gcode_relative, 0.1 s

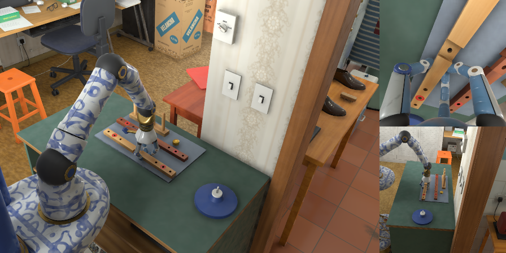R 523 77 23, -1 1 -100, 100 -3 -1, 23, tips 0 -28 146, 9 12 142, -9 12 142. Base. Camera -348 -728 1114, 65 44 -61, 61 -79 8

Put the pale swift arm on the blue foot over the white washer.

G91 G1 X0.0 Y0.1 Z1.1 A0.3 B0.2 C0.0 S8.1
